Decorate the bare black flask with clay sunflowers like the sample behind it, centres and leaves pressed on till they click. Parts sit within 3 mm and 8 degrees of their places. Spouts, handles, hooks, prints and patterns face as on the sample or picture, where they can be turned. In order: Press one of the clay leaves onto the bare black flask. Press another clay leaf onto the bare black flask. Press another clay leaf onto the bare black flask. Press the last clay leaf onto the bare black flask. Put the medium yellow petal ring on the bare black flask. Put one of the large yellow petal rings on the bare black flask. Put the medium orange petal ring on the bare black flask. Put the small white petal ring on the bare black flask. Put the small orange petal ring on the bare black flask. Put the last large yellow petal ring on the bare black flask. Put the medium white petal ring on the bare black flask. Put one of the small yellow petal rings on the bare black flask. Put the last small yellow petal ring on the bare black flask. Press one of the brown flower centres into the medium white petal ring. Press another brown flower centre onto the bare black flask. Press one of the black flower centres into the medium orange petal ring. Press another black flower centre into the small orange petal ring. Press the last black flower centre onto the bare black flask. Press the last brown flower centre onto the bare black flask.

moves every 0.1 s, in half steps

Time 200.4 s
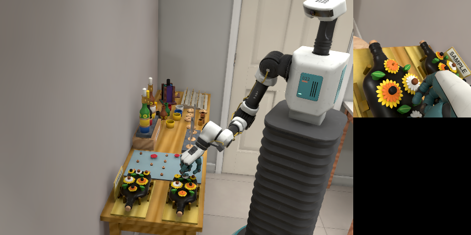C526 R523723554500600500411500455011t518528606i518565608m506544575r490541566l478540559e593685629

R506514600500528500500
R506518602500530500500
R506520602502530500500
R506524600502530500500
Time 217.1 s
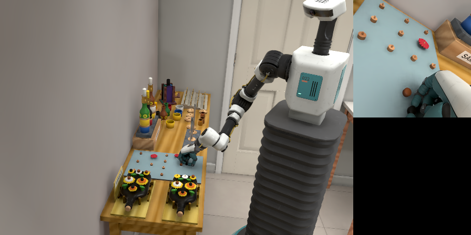C526 R522746606500600500412500547004t518533607i518560608m506543574r490540566l479539559e595674653

Rt501502497i501497498m501500497r500500497l501500497
hold
Rt500504499i500496499m500500497r500500497
R500498498m500500497r500500497l501500497
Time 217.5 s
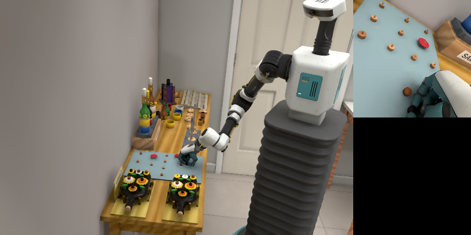C526 R522747606500600500412500547003t518534605i519559607m507543571r490540563l479539557e595674653

R500492498m500500497
R500484496i501496499m500500497r500500497
R500472492m500500497r500501497l500500498
R498464484
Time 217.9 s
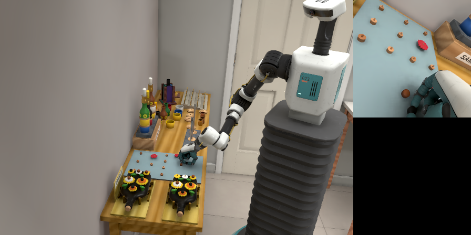C526 R522744606500600500412500547003t518534606i519559608m506543567r490540560l479539554e594673654

R495458470t501504499i501495498m500500497r500501497l500501498
R489454456
R483452440
R479450426m500501498r500501499l500501499
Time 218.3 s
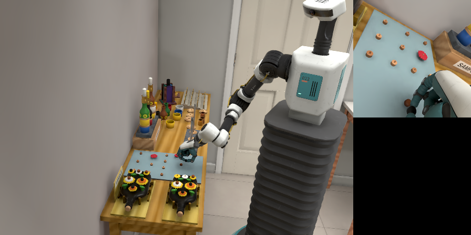C526 R520736598500600500412500547002t518534606i519558608m506543564r490541557l479540552e591675650

R476452414
R476454408
R476460406m500501500r499501499l500501500
R476466406
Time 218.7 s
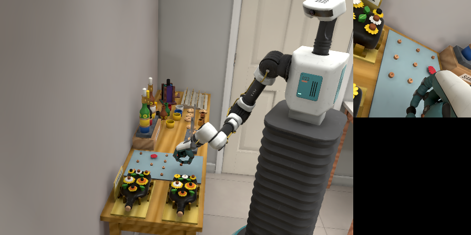C526 R515727580501600500412501547003t518534606i519558608m506545563r490542556l478541551e589683631

R476476410
R477486418
R483494432500500502500
R487500448
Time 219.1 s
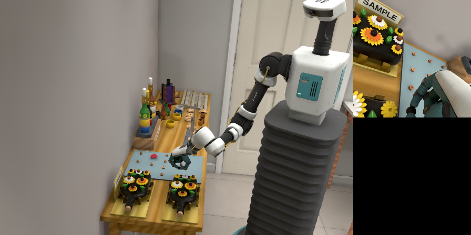C526 R511724565501600500412501547003t518534606i519558608m506545563r490542556l478542551e588687610

R493506466
R494508480
R500508490
R500506496
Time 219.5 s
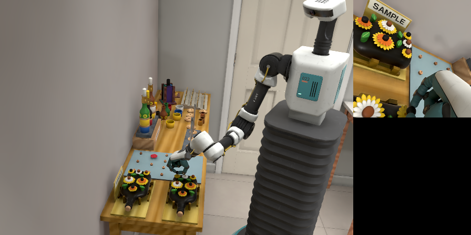C526 R509726559500600500412500547003t518534606i519558608m506545563r490542556l478542551e588687604

R502504500
hold
hold
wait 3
R504496502
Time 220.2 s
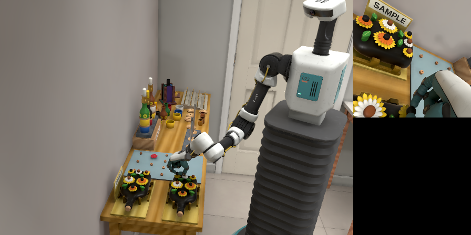C526 R509727559500600500412500547003t518534606i519558608m506545563r490542556l478542551e588687604

hold
hold
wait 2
R500500500
R500502500
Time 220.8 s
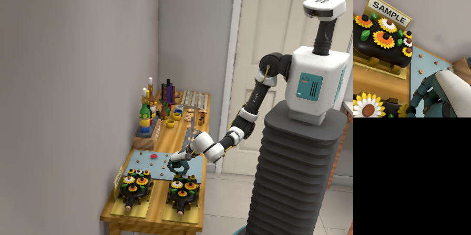C526 R509727559500600500412500547003t518534606i519558608m506545563r490542556l478542551e588687604

R502504500
R502506500
R502508500
R502506498
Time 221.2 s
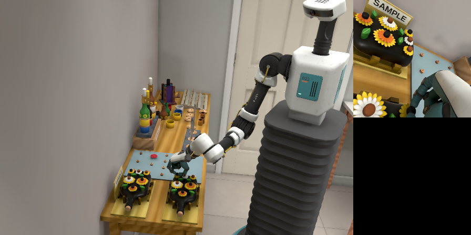C526 R509729559500600500412500548003t518533606i519558608m506545563r490542556l478542551e588687604

hold
hold
Rt501503499i500497499
Rt500501500i500499500
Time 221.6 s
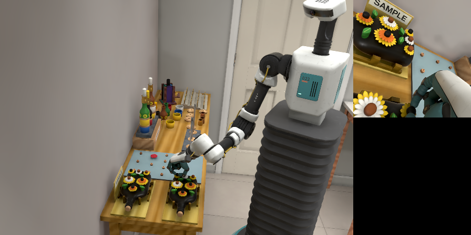C526 R509729559500600500412500547003t518533606i519558608m506545563r490542556l478542551e588687604

Rt500499500i500501500
Rt500497500i500503500
Rt500496500i500504500
Ri500503500
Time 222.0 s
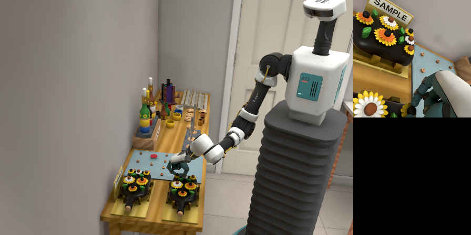C526 R509729559500600500412500547006t518531606i519560608m506545563r490542556l478542551e588687604

Rt500499500i500502500m500499503r500499502l500499501
Rt499501500i499501500m500499506r501497503l500499504
R502494500i499501500r500499506l500499503
R502488500m500500506r500499504l501499505
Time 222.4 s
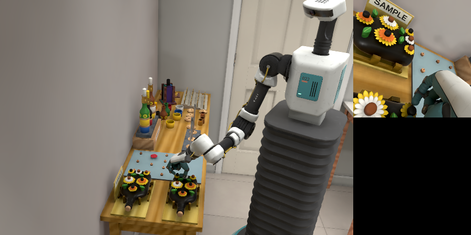C526 R509729559500600500412500547009t518530607i518563608m506544568r490540559l478540554e589687604

R500482500t500505500i500495500m500499506r500500507l501499506
R500478498r500500505
R500480498m500500503
Rt500502500i501495500
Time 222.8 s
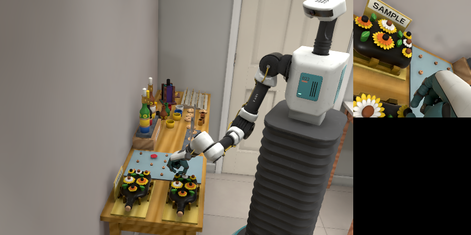C526 R509726559500600500412500547002t518535607i518559608m506543574r490540566l479539560e588687604

Ri501495500
R502500500t500502500i501495500
R502502500t500502500i500495500
R502506500t500503500
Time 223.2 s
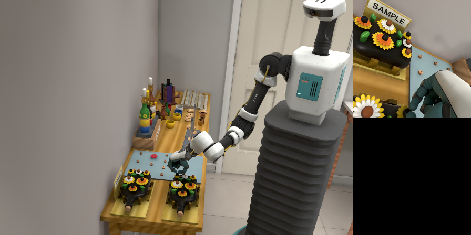C526 R509726559500600500412500547000t518536607i519554608m506544574r490540566l479539560e588687604

R502508500t500503500
R504514500t500504500
R504522500t500504500
R506532500
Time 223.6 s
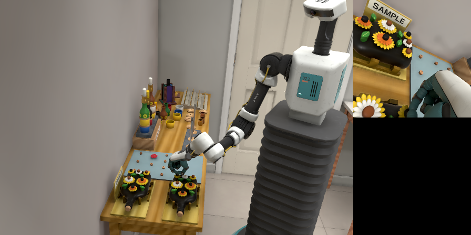C526 R509727559499600499412499548000t517540606i519551607m507544574r490540566l479539560e588687604

R506538500t500503501
R506538500
Rt500502502
Rt500501502
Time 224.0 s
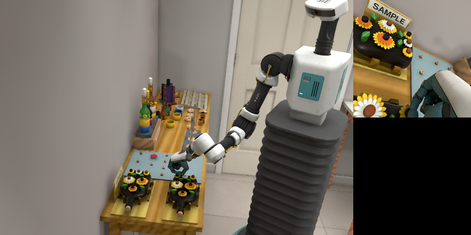C526 R509727559498600499412498547000t517541604i519552606m507544574r490540566l479539560e588687604

Rt501497502i500501502
Rt501503499i500497499m500500498r500500498l500500498
R504522500t501502500i500498500m500500499
R504496500t500497502i499504502r500500499l500500499
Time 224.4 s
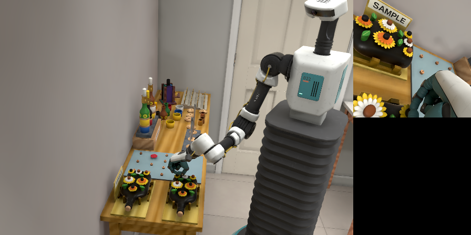C526 R509728559498600499412499547000t517540603i520552604m507544573r490540565l478539559e588687604

R502480504t500491505i498511504m500500501r500500501l500500501
R504474512t500489503i498513503
R508476524502504500500
R511486540502506500500
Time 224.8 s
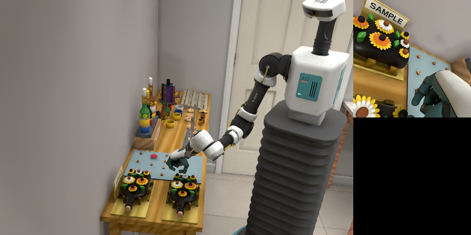C526 R509725561500600500412500548009t517530606i518564608m507544574r490540566l478539560e587687607

R511498560500510500500
R511510578500512500500i500501500
R512520594500516500500
R516526604500518500500
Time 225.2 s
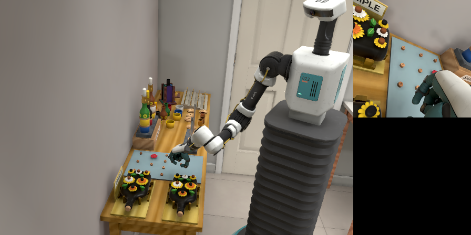C526 R511727576500600500417500555011t517529606i518565608m507544574r490540566l478539560e587685622

R516530604500518500500
R516532600500518500500
R513534584500514500500
R511536568502512500500
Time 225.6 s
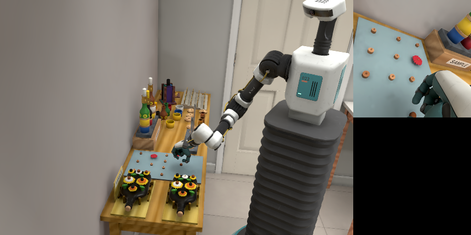C526 R514734597500600499424500565011t517529606i518565608m507544574r490540566l478539560e586678642

R509536548502508500500
R505532532502506500500
R504528516
R502522504
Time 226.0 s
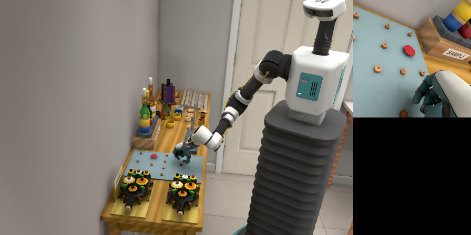C526 R515741604500600500427500568011t517529606i518566608m507544574r490540566l478539560e588676646

R502514498500500500500
R500506498
hold
hold
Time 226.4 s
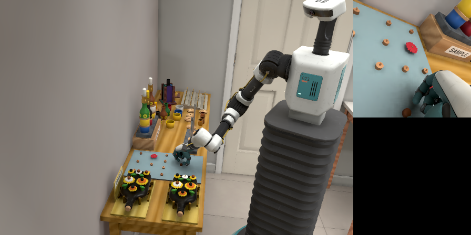C526 R515743605500600500427500568011t517529606i518566608m507544574r490540566l478539560e588677645

hold
hold
hold
R500498496
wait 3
R502506498
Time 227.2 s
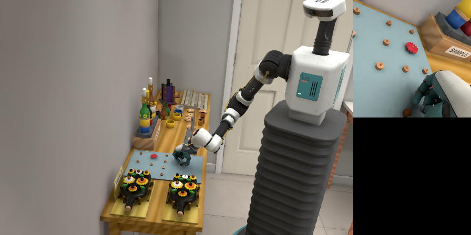C526 R515743604500600500427500568011t517529606i518566608m507544574r490540566l478539560e588677644

R502516498
R502518498
R500512498
hold
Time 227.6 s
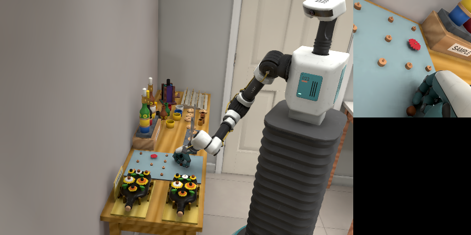C526 R515746604500600500427500568011t517529606i518565608m507544574r490540566l478539560e590678643

R500500498
Rt500505500i500495500
hold
hold
